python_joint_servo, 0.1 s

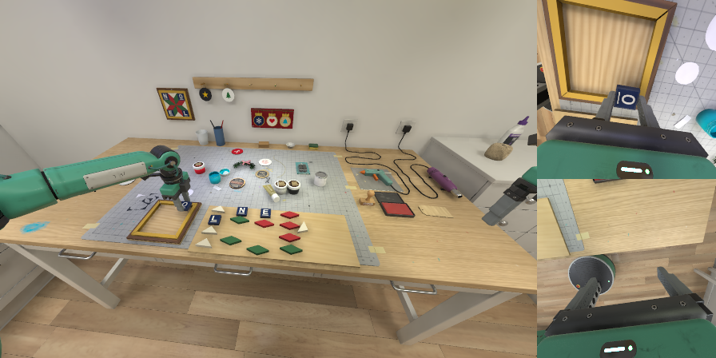R joints 100 90 -76 113 -80 113 -155, 408 -524 263, 0 0 -100, 0 -100 0, 110. L joints 93 53 -102 90 -88 80 -58, 631 355 53, 0 0 -100, 100 -9 0, 41. Torso joints 621. Base. Camera 141 3 563, 79 3 -61, 3 -100 0
right.servo_j([1.750, 1.570, -1.320, 1.972, -1.396, 1.967, -2.706])
right.gripper.move(0.110)
left.servo_j([1.621, 0.929, -1.785, 1.579, -1.539, 1.396, -1.015])
left.gripper.move(0.041)
torso.move(0.621)
base.move(0.000, 0.000, 0.000)

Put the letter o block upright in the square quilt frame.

left.servo_j([1.616, 0.931, -1.788, 1.568, -1.546, 1.394, -1.011])
left.gripper.move(0.036)
